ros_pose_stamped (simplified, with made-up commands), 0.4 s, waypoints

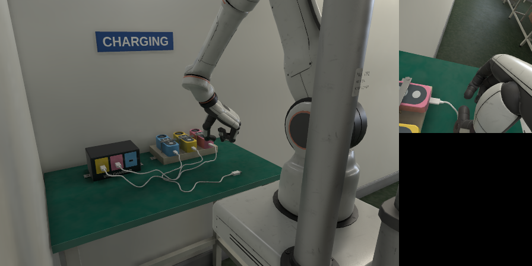R 574 -91 84, 30 4 -95, -26 -96 -12, 6, tips 25 47 154, 25 86 156, 9 62 105, -14 57 93, -30 56 84. Base. Camera -277 476 460, 82 -47 -31, -50 -87 -1
pose: {position: {x: 0.5739, y: -0.0913, z: 0.0842}, orientation: {x: -0.978, y: 0.140, z: -0.146, w: 0.041}}
gripper: {position: 0.0060}
thumb: {thumb_x: 0.0245, thumb_y: 0.0466, thumb_z: 0.1542}
index: {index_x: 0.0251, index_y: 0.0864, index_z: 0.1564}
middle: {middle_x: 0.0086, middle_y: 0.0615, middle_z: 0.1049}
ring: {ring_x: -0.0139, ring_y: 0.0572, ring_z: 0.0935}
little: {little_x: -0.0301, little_y: 0.0555, little_z: 0.0844}
base: {forward: 0.0000, left: 0.0000, turn_left: 0.000}

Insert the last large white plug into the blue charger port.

pose: {position: {x: 0.5329, y: -0.0802, z: 0.0846}, orientation: {x: -0.918, y: 0.343, z: -0.194, w: 0.039}}
gripper: {position: 0.0053}
thumb: {thumb_x: 0.0246, thumb_y: 0.0470, thumb_z: 0.1550}
index: {index_x: 0.0252, index_y: 0.0863, index_z: 0.1561}
middle: {middle_x: 0.0087, middle_y: 0.0614, middle_z: 0.1060}
ring: {ring_x: -0.0139, ring_y: 0.0570, ring_z: 0.0943}
little: {little_x: -0.0294, little_y: 0.0555, little_z: 0.0843}
